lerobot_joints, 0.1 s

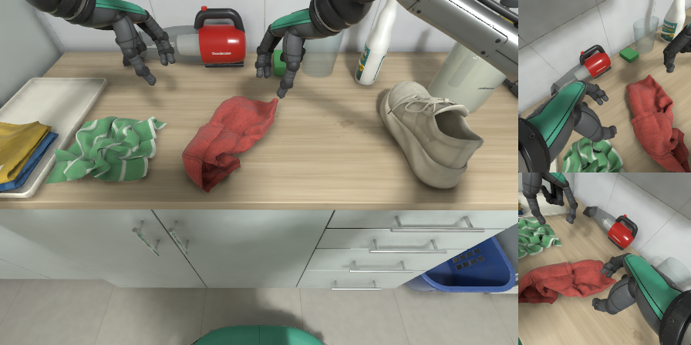R joints 83 38 -65 99 73 -68 36, 548 -25 1029, -12 25 -96, 90 44 1, 54, tips 15 12 124, 24 82 126, 6 82 125, -10 41 66, -22 39 60. L joints 62 48 -34 101 67 -81 31, 568 189 1043, -6 -29 -96, -98 18 1, 54, tips 15 -12 124, 24 -82 125, 7 -81 125, -10 -40 66, -22 -39 59. Torso joints 248. Base. Head 0 46. Camera 131 0 1293, 60 0 -80, 0 -100 0
{"right_j1.pos": 82.6, "right_j2.pos": 38.0, "right_j3.pos": -65.0, "right_j4.pos": 98.7, "right_j5.pos": 73.4, "right_j6.pos": -67.9, "right_j7.pos": 36.3, "right_grip.pos": 56, "right_thumb_x.pos": 15.3, "right_thumb_y.pos": 12.4, "right_thumb_z.pos": 124.5, "right_index_x.pos": 23.9, "right_index_y.pos": 81.6, "right_index_z.pos": 125.5, "right_middle_x.pos": 6.4, "right_middle_y.pos": 81.7, "right_middle_z.pos": 125.4, "right_ring_x.pos": -9.7, "right_ring_y.pos": 40.6, "right_ring_z.pos": 65.6, "right_little_x.pos": -21.6, "right_little_y.pos": 39.1, "right_little_z.pos": 59.9, "left_j1.pos": 62.3, "left_j2.pos": 47.6, "left_j3.pos": -34.3, "left_j4.pos": 100.6, "left_j5.pos": 67.2, "left_j6.pos": -80.8, "left_j7.pos": 31.1, "left_grip.pos": 56, "left_thumb_x.pos": 14.6, "left_thumb_y.pos": -12.4, "left_thumb_z.pos": 124.1, "left_index_x.pos": 23.9, "left_index_y.pos": -81.7, "left_index_z.pos": 125.3, "left_middle_x.pos": 6.6, "left_middle_y.pos": -81.4, "left_middle_z.pos": 125.1, "left_ring_x.pos": -9.6, "left_ring_y.pos": -39.9, "left_ring_z.pos": 66.0, "left_little_x.pos": -21.6, "left_little_y.pos": -39.0, "left_little_z.pos": 59.1, "t1.pos": 248.5, "forward.pos": 0.0, "left.pos": 0.0, "turn_left.pos": 0.0, "pan.pos": 0.1, "tilt.pos": 45.9}

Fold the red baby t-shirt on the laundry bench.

{"right_j1.pos": 83.2, "right_j2.pos": 40.3, "right_j3.pos": -65.9, "right_j4.pos": 98.6, "right_j5.pos": 71.7, "right_j6.pos": -67.0, "right_j7.pos": 41.6, "right_grip.pos": 57, "right_thumb_x.pos": 15.4, "right_thumb_y.pos": 12.2, "right_thumb_z.pos": 124.5, "right_index_x.pos": 23.9, "right_index_y.pos": 82.2, "right_index_z.pos": 125.5, "right_middle_x.pos": 6.4, "right_middle_y.pos": 81.8, "right_middle_z.pos": 125.4, "right_ring_x.pos": -9.7, "right_ring_y.pos": 40.6, "right_ring_z.pos": 64.9, "right_little_x.pos": -21.5, "right_little_y.pos": 39.1, "right_little_z.pos": 60.0, "left_j1.pos": 63.6, "left_j2.pos": 43.6, "left_j3.pos": -36.6, "left_j4.pos": 98.0, "left_j5.pos": 64.4, "left_j6.pos": -79.9, "left_j7.pos": 32.1, "left_grip.pos": 56, "left_thumb_x.pos": 14.6, "left_thumb_y.pos": -12.3, "left_thumb_z.pos": 124.1, "left_index_x.pos": 23.9, "left_index_y.pos": -81.8, "left_index_z.pos": 125.3, "left_middle_x.pos": 6.6, "left_middle_y.pos": -81.6, "left_middle_z.pos": 125.1, "left_ring_x.pos": -9.6, "left_ring_y.pos": -39.8, "left_ring_z.pos": 66.0, "left_little_x.pos": -21.4, "left_little_y.pos": -39.1, "left_little_z.pos": 59.1, "t1.pos": 248.9, "forward.pos": 0.0, "left.pos": 0.0, "turn_left.pos": 0.0, "pan.pos": 0.1, "tilt.pos": 45.9}
